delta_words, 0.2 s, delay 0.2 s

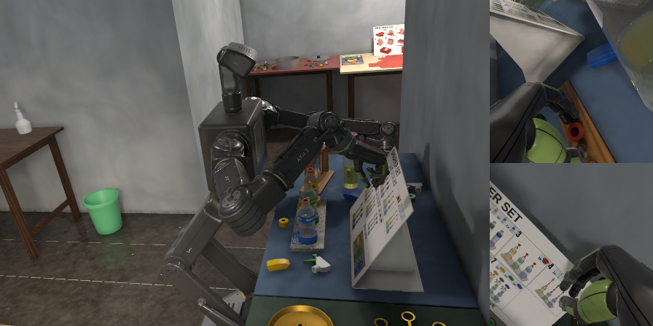R 279 530 965, 11 99 1, 99 -11 2, 4, tips 15 37 125, 24 56 125, 6 56 125, -10 40 66, -21 40 60. L 467 818 1460, 2 100 0, 39 -1 92, 36, tips 15 -22 124, 24 -73 125, 6 -72 125, -10 -40 66, -21 -39 60. Base. Camera 1642, -5 41 91, 99 11 0

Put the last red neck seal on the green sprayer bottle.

R right 0 open 1t500500500i500500500m500500501r500500500l500500500 L right 0 close 22t500489500i500511500m500512500r500500500l500500500 B500500500
